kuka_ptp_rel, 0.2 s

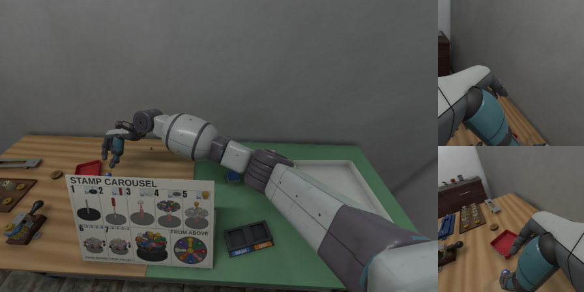R joints 75 6 -62 70 75 -51 25, 731 306 133, -42 52 -74, 81 59 -4, 24, tips 22 27 153, 23 89 154, 9 54 92. L joints 29 61 42 127 70 -94 82, 536 505 558, 54 -55 -64, -69 -72 5, 83, tips 21 14 152, 22 -126 154, 8 -54 93. Torso joints 506. Base. Head -13 45. Camera 177 -18 678, 69 -16 -71, -22 -97 0

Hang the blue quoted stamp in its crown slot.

R: PTP_REL {A1 -1.14, A2 -1.07, A3 -0.33, A4 -2.48, A5 0.25, A6 1.43, A7 -2.26}
L: PTP_REL {A1 -0.06, A2 -0.07, A3 0.03, A4 0.06, A5 -0.03, A6 -0.04, A7 -0.01}
L: GRIP(83.7)
